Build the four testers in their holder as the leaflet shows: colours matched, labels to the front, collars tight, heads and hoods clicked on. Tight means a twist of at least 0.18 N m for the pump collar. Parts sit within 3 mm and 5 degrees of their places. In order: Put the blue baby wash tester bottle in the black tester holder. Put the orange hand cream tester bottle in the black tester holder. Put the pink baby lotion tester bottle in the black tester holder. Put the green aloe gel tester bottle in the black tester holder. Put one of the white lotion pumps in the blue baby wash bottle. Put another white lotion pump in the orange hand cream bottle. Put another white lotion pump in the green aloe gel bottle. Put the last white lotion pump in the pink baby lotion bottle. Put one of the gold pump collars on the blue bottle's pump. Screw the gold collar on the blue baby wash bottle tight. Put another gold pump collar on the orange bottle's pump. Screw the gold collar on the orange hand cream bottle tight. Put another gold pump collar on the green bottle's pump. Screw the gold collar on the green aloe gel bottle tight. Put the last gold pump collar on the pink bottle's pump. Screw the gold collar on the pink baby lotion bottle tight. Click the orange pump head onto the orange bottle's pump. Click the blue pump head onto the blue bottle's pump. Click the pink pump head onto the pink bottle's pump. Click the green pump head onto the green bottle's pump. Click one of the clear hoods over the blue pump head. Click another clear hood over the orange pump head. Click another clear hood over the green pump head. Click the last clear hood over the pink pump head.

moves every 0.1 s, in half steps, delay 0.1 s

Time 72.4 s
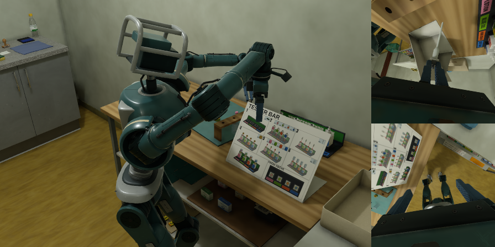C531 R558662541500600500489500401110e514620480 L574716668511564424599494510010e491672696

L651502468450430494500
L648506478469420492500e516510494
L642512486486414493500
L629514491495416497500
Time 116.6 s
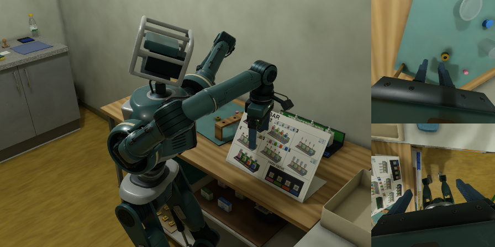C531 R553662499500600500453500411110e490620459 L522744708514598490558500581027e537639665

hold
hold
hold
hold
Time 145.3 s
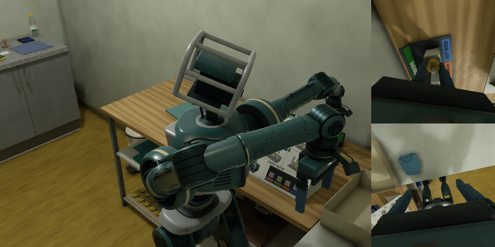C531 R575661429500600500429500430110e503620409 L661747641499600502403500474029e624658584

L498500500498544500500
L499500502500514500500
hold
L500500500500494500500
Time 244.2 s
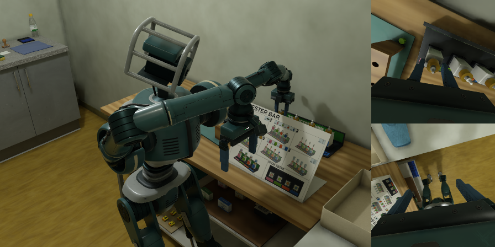C531 R534661470500600500428500430110e462620450 L614746690499600501578502437041e584662627

L500500500500394500500e498498500
L500500500500394500500
L500500500500394498500
L500500500500394500500e497496503
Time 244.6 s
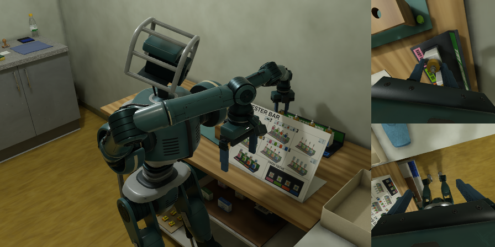C531 R534661470500600500428500430110e462620450 L614747690499600501598501522041e584662627

L500500500500394500500
L500500502500394500500
L500500500500396500500e500500500
L500500500500408498500
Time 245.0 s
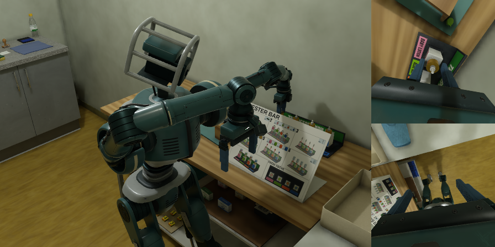C531 R534661470500600500428500430110e462620451 L614747690499600501552500585041e584662627

L500500500500424498500
L500500500500456500500
hold
L500500500500498500500
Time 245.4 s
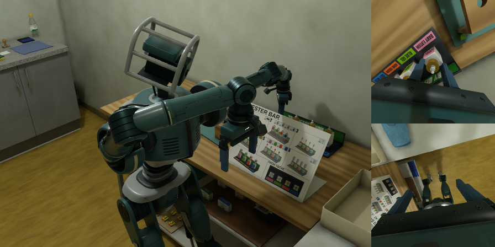C531 R534661470500600500428500430110e462620450 L614747690500600501509499600041e584662627

hold
hold
L500500500500500500460
hold
hold
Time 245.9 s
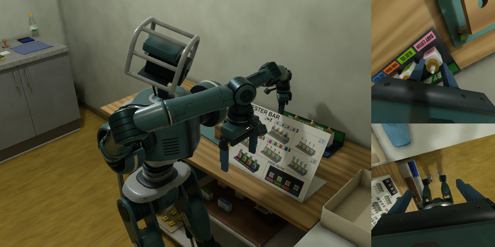C531 R534661470500600500428500430110e462620450 L614747690500600501509499600039e584662627

hold
hold
hold
L500500500500506500500
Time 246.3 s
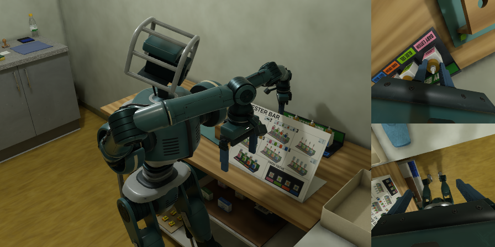C531 R534661470500600500428500430110e462620450 L614747690500600501509499600028e584662627

L500500500500532500500
L500502500500562500500
L500502500500584500500
L500502500500598500500
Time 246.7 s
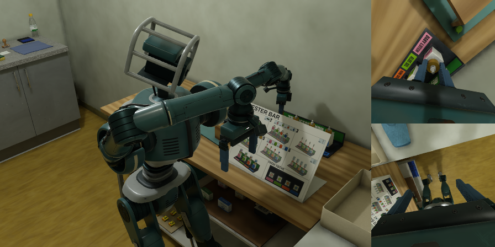C531 R534661470500600500428500430110e462620450 L614747690500600501533499595028e584662627

L500500500500604500500
L500500500500606500500
L500502500500606502500
L498502500500606502500e492494508
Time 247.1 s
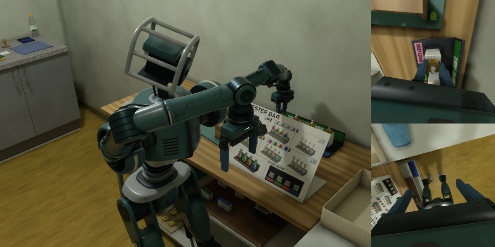C531 R534661470500600500428500430110e462620450 L614747690499600501593500536028e583661628

L498500500500606500500
L498500500500606500500
L498500500502606501500
L498500500502608501500
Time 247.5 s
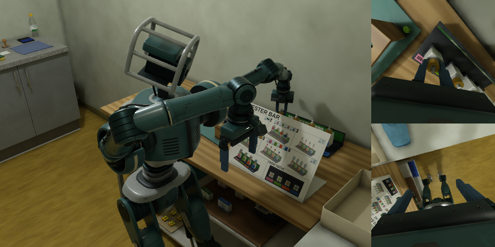C531 R534661470500600500428500430110e462620450 L614747690499600501591501459028e582660630

L498500500500606502500
L499502502500604502500
L499502502500606500500
L498500500502606500500e505500497
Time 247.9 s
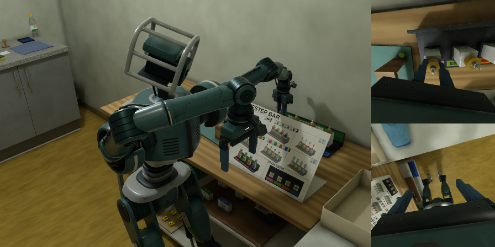C531 R534661470500600500428500430110e462620451 L614747690499600501534501406028e581659631

L500500500502606501500
L500500500502606501500
L500500500500606500500e500500500
L499500502500606500500
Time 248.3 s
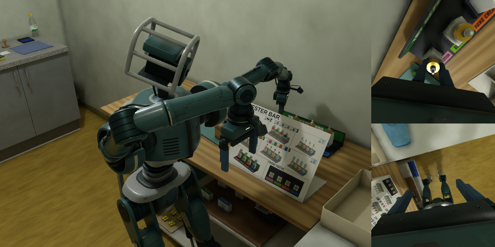C531 R534661470500600500428500430110e462620451 L614747690499600501465501406028e581659630

L499500502502606500500
L500500502502606500500e501498498
L502500500500596500500
L502500500500578500500
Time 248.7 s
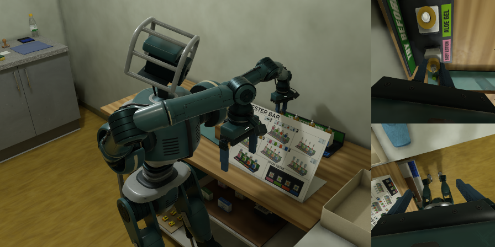C531 R534661470500600500428500430110e462620451 L614747690499600502406500467028e581658630

L500500498500546500500
L500500500500518500500
hold
hold
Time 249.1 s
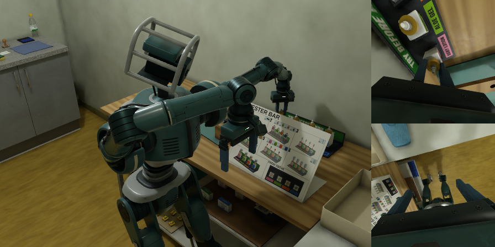C531 R534661470500600500428500430110e462620450 L614747690499600502400500494029e580658631

hold
L500500500500496500500
L500500500500492500511
L500500500500492500500
hold
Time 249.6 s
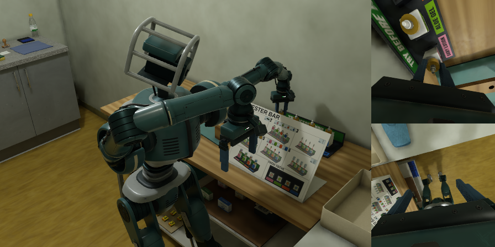C531 R534661470500600500428500430110e462620450 L614747690499600502400500490036e580658631

hold
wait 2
L500480498
L498460499500498500492
L494448501500488500500
